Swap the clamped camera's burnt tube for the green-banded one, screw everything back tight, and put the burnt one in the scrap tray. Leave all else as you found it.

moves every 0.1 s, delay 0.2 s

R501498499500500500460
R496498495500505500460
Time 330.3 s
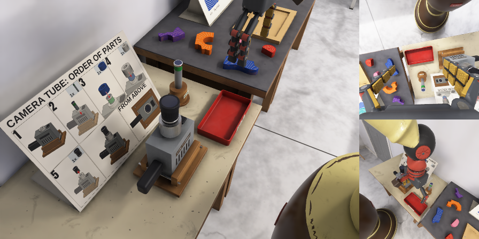C549 R544613409500600500441500419132e582483333

R488497490500512500460
R478495483500520500500
R471494478500527500460
R466493475500531500460
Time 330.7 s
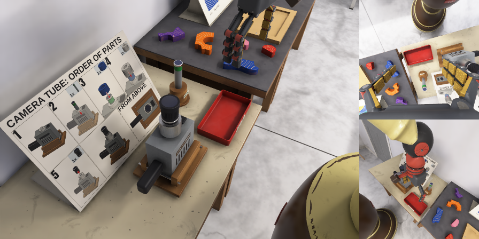C549 R539613406500600501428500430123e581482332

R464494474500534500460
R463494473500535500468
R463496473499535501500
R463497473499535501500
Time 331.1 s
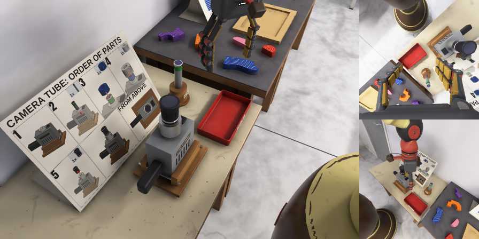C549 R526611396501600501406501466092e579482329

R463499474500536501500
R463500474500536501500
R464500474500535501500
R467500476500532501500
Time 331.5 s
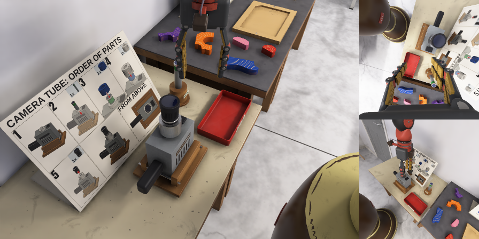C549 R510611385501600501402501518074e573482326

R471501479500528501500
R478500484499522501500
R485500489499515501500
R493499494500508501500
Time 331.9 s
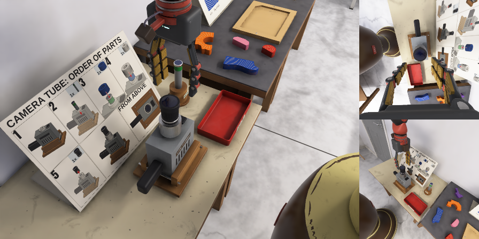C549 R496611375501600501419500559074e567483325

R498499498500503501500
R501498500
hold
R502498500500500501500
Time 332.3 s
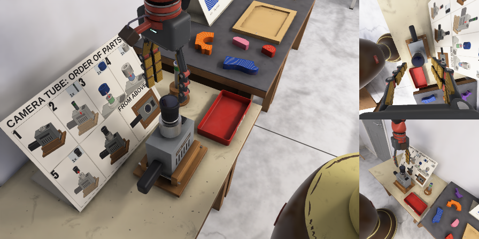C549 R493612373501600500426500567074e565484325

hold
R502501500500503500500
R502509499500515500500
R503519498500526500500
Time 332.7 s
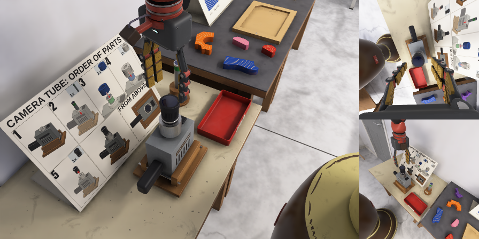C549 R493612373500600500427500568074e565484325

R503527498500531500500
R503531499500532500500
R502533499500532501500
R502533500501532501500
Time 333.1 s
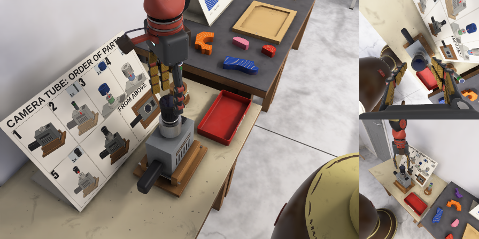C549 R493623372501600500461500592074e560487328

R502530500501532501500
R502526499500532500471
R502519500500532500500
R501512500501529500500
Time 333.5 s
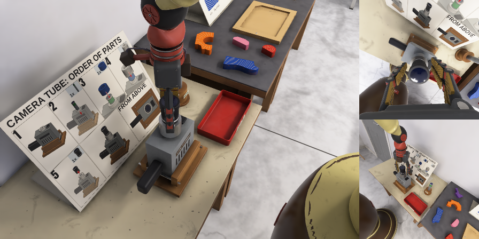C549 R493635372500600500502500600074e556491331

R501505500501517501500
R502500499500506501500
R502498500
hold
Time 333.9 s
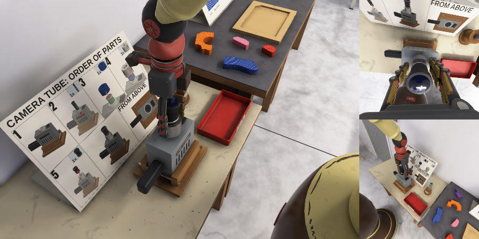C549 R493640372500600500534500594059e553494333

hold
hold
hold
R502497500
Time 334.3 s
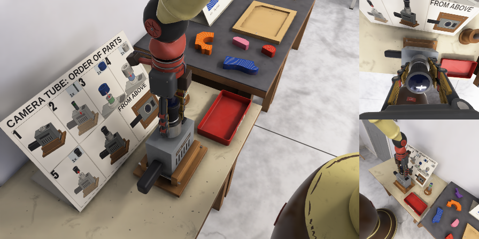C549 R493640372500600500535500594054e553494333

R502496500
hold
hold
R502496500500475500500
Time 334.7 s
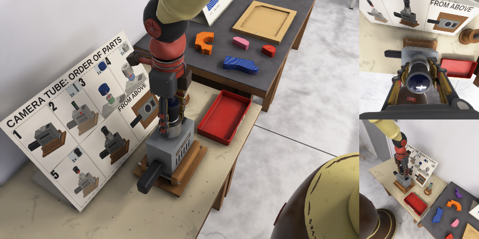C549 R493640372500600500535500594054e553493333

R502496500500450500500
R500496501500439500500
R500496500500438501500
R500496499500438501500
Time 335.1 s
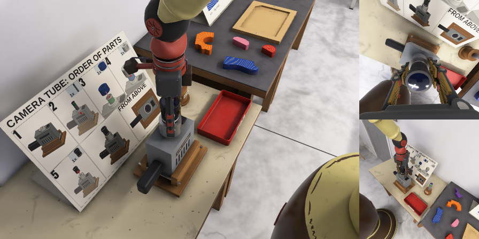C549 R494640372500600500479500598053e553494333

R500497499500438501500
R500497498499438501500
R501497498499439501500
R501497497499439501500
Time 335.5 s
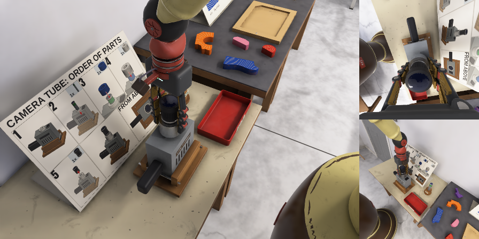C549 R494640373500600500416500553053e553494333

R502497497499439500500
R502497497499439500500
R503497497499438500500
R504497497499438500500
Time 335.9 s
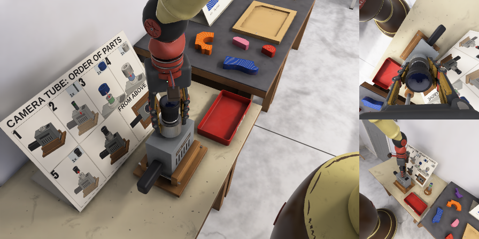C549 R493640373500600501405500468053e553493333

R504497498498439499500
R505497498498439499500
R505497499499439499500
R505497499499439499500
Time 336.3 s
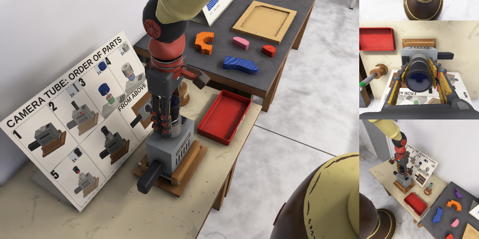C549 R492640372499600501477500403053e553493332

R505497500499439499500
R505497500499438499500
R505497501500438499500
R505497501500439499500
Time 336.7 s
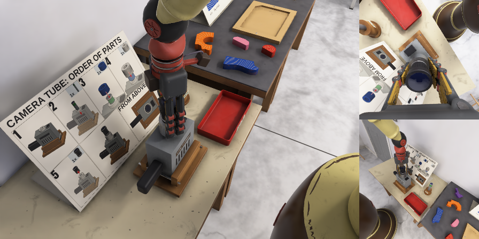C549 R493640372499600500562501422053e554493333

R504498502500439499500
R504498502500439499500
R503498502500439499500
R502498503500439499500
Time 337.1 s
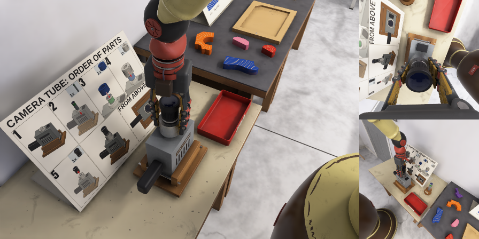C549 R493640371499600500599501488053e554493333

R502498503500443500515
R501498502501463500510
R501498502
hold
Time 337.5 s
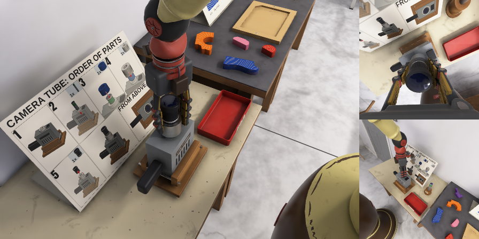C549 R494640371500600499575501566053e553494333

hold
R501499499500500500500
R502498499500504500500
R502498500500525500500
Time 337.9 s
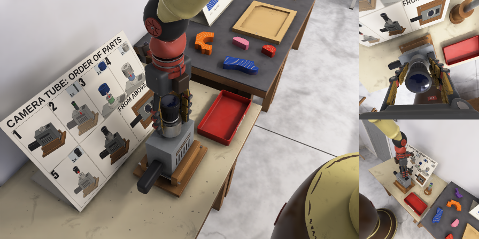C549 R493639372500600500572500569063e553494333

R502498501500548500500
R501499501500559500500
R501499500500561500500
R501499500501561500500
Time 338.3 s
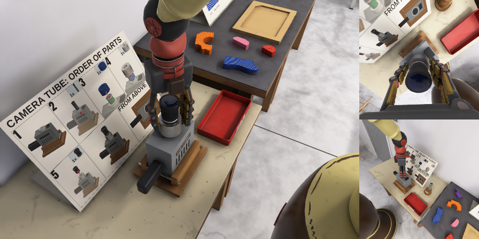C549 R493639372500600500598500519063e553494333

R502498500501561500500
R502498500500561500500
R502498500500562500500
R501499500500562500500
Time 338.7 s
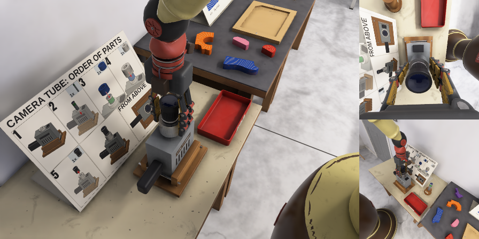C549 R493639372500600500583501444063e553494333

R501499500500561500500
R501499500500561500500
R502498500500561500500
R502498500500561500500
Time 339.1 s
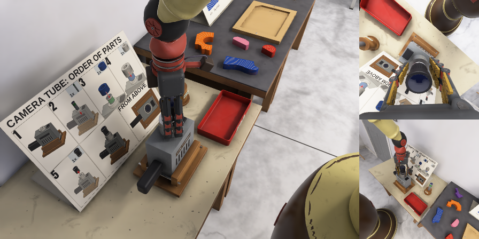C549 R493639372499600500508500400063e554494333

R502498501500561500500
R501499501500561499500
R501499500500561500500
R501499500500561500500
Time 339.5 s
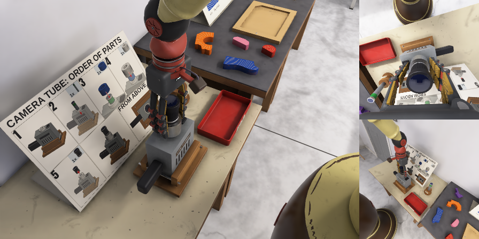C549 R494639372500600500427500432063e554494333

R502498500500562500482
R502498500500562500500
R501498500500557500500
R501498500500536500500
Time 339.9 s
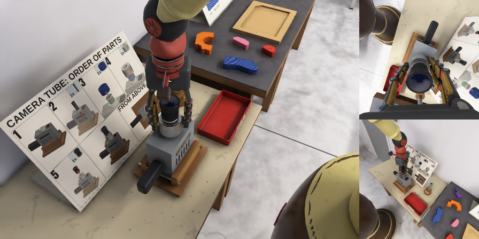C549 R493639372500600500404500526063e553494333

hold
R502499500500502500500
hold
hold
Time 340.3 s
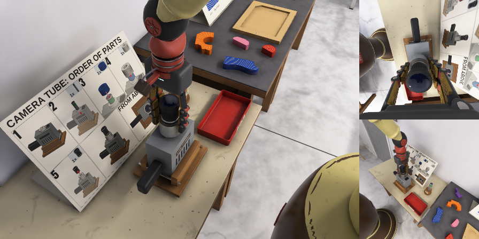C549 R493639372500600500417500555055e553494333

hold
R502499500500475500500
R502499500500450500500
R502499500500439500500
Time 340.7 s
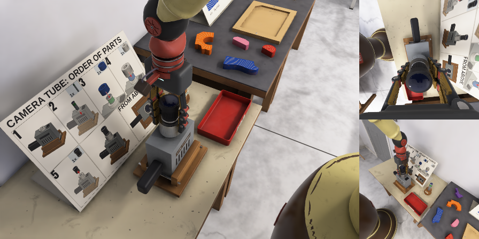C549 R493639372500600500410500544054e553494333

R502499499500439500500
R502499499500439500500
R502499499499439500500
R502499499499438500500
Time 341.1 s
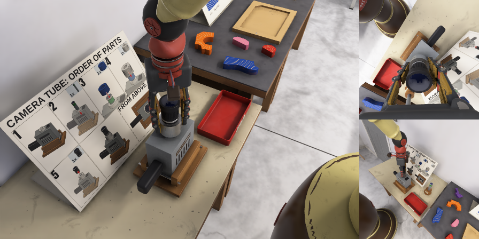C549 R493639372500600500405500468054e553494333

R503499499499438500500
R503499499499439500500
R503499499499439500500
R503499499499438500500
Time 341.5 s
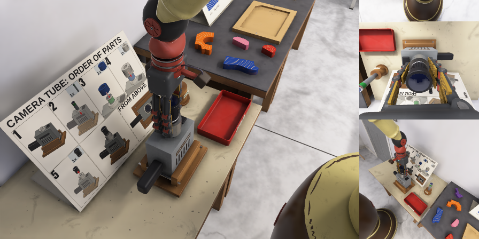C549 R493639372500600501466501406054e554494332

R503499500499438499500
R503499500499439499500
R503500500499439499500
R503500500499439499500
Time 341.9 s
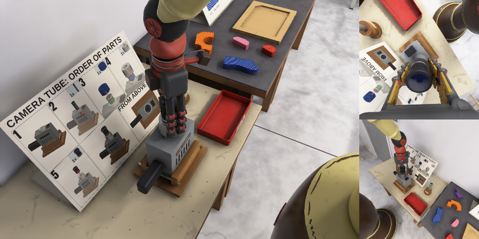C549 R493639372499600501562501421054e554493332

R503500500499439499500
R503500500499439499500
R503500500500439499500
R503500500500438499500
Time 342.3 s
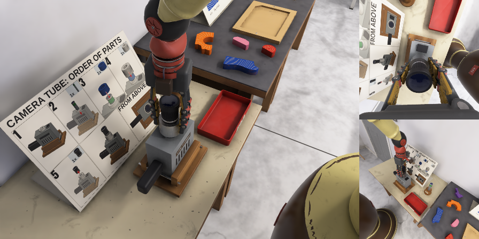C549 R493639372499600500600501499054e554494332

R503500500500442499514
R503500500500464499509
R503500500500486499500
hold
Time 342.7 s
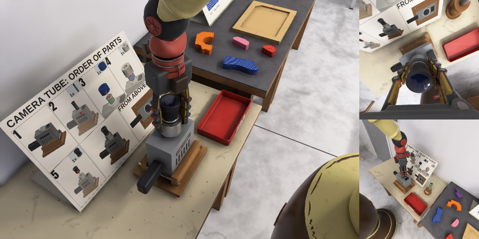C549 R493639372499600500575501566054e554494333

hold
R501498501501501500500
R500498501501505500500
R501498500500525500500
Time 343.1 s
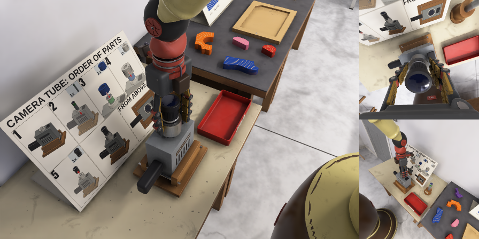C549 R494639372500600500572500570063e554494333

R501498500500548500500
R501498500500559500500
R501499500501561500500
R502499500501562500500
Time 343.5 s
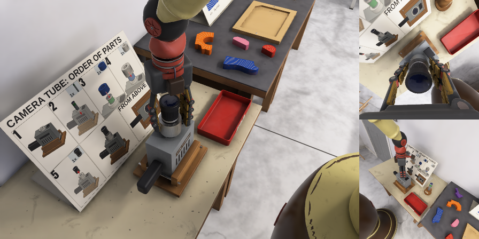C549 R493639372500600500598500519063e554494333

R502498500500562500500
R501498501500561500500
R501498501500561500500
R501499500501561500500
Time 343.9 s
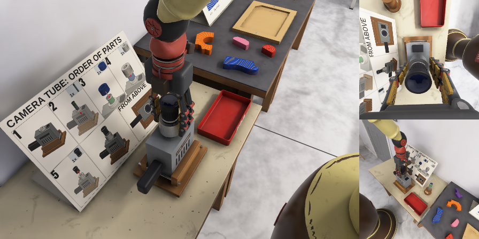C549 R494639372500600500583500444063e554494332

R502499500501561500500
R502498500500561500500
R501498500500561500500
R501498501500561500500
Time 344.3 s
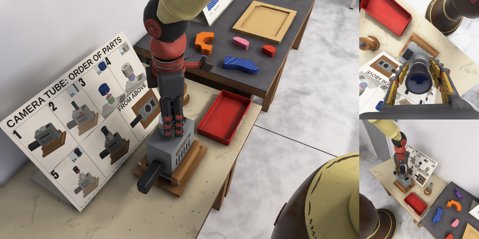C549 R494640372500600500508500400063e554494332

R501499500500561500500
R502499500500562500500
R502498500500562500500
R502498500500561500500
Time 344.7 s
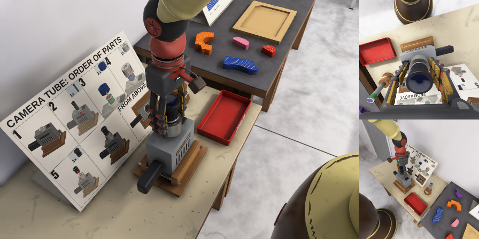C549 R493639372500600500427500432063e554494333

R501498500500561500500
R501499500500561500500
R501499500501561500500
R502498500501561500500
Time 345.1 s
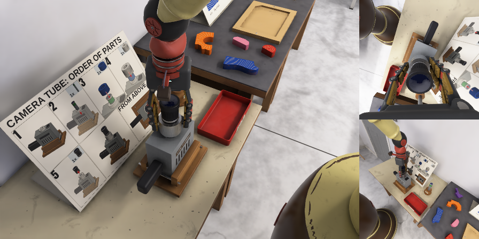C549 R493639372500600500403500526063e554494333

R502498500500561500482
R501498500500561500500
R501499500500557500500
R501499500500537500500
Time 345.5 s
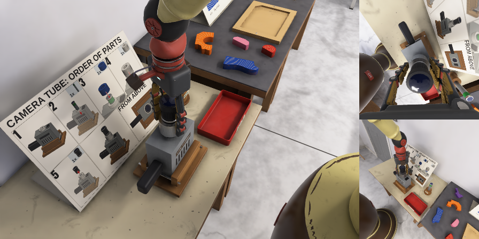C549 R494639372500600500460500592062e554494333

hold
R502498500500502500500
hold
hold
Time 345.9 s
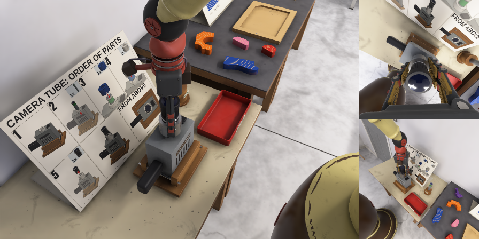C549 R493639372500600500492500600055e554494333

hold
R502498500500475500500
R502498500500450500500
R502499500500439500500
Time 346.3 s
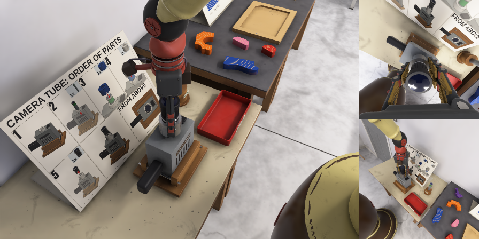C549 R493639372500600500479500598054e554494332

R502499500499438500500
R502499500499439500500
R502499500499439500500
R502499499499439500500
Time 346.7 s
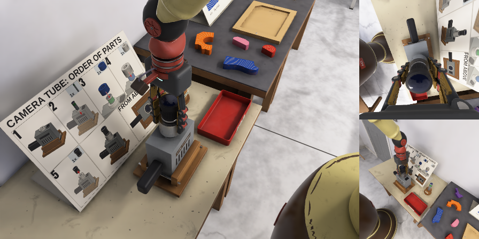C549 R493639372500600500416500554054e554494332

R502499499499438500500
R502499499499438500500
R503499499499439500500
R503499499499439500500
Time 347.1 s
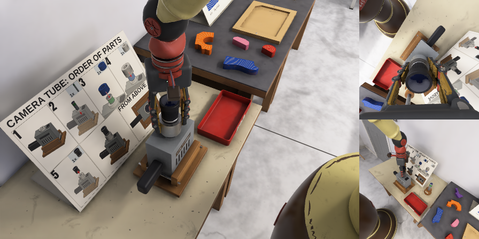C549 R493639372500600500410500457054e554494332

R503499499499439500500
R503499500499439500500
R503499500499439500500
R503499500499438499500
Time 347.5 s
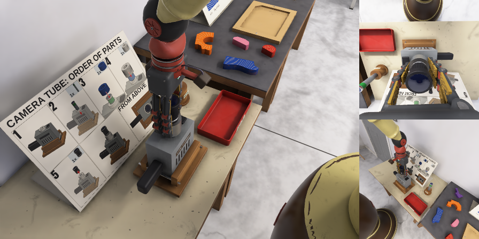C549 R493639372499600501466500406054e554494332

R503499500499438499500
R503499500499439499500
R503499500499439499500
R503499500499439499500
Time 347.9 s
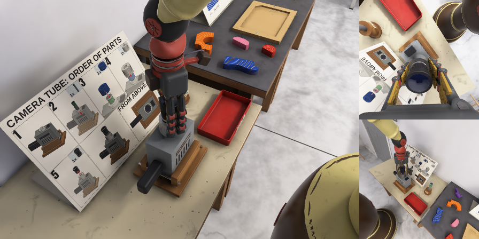C549 R493639372499600501562501421054e554494332

R503499500499439499500
R503499500500439499500
R503500500500438499500
R502500500500438499500
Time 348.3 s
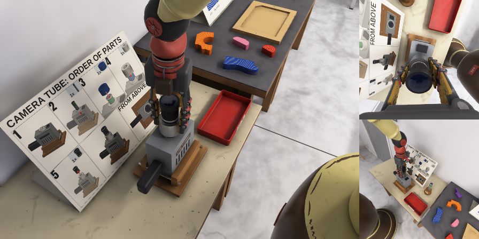C549 R493639372499600500599501488054e554494332

R502500500500443499515
R502500500500464499509
R502500500500486499500
hold
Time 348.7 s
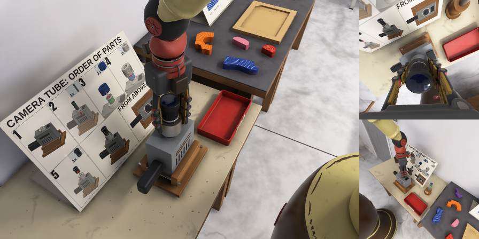C549 R493639372499600500573501568054e554494332

hold
hold
R502498501500504500500
R502498501500525500500
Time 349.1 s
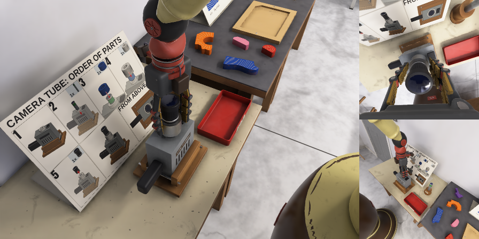C549 R493640372500600500572500570063e554494332

R501498500500547500500
R501498500501558500500
R501498500501560500500
R502499500501561500500
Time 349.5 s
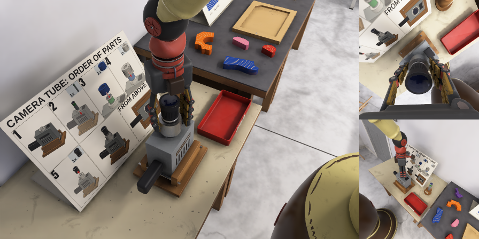C549 R493639372500600500598500520063e554494332

R502499500500561500500
R501499500500560500500
R501498501500560500500
R501498500501560500500
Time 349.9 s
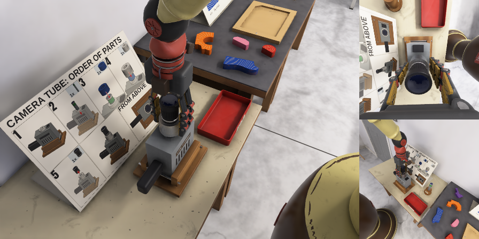C549 R494639372500600500584500446063e554494332

R502498500501560500500
R502499500500560500500
R501499500500560500500
R501499500500560500500
